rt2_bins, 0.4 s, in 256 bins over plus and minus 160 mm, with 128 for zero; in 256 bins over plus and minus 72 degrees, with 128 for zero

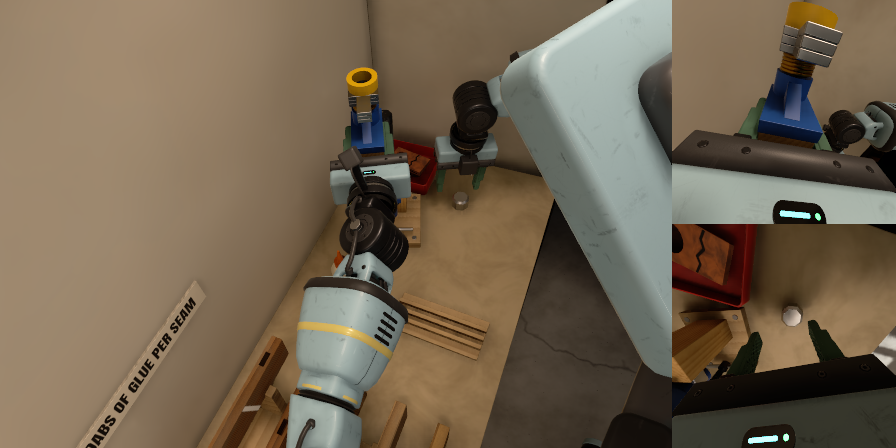R 549 -348 74, 8 2 -100, -78 -63 -8, 65. L 613 -146 353, 59 -81 0, -80 -59 2, 46. Base. Camera 238 327 903, 45 -43 -78, -80 -58 -13

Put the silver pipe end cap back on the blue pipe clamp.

0 125 120 121 126 135 117 104 144 79 123 128 128 121 177 128 128 128
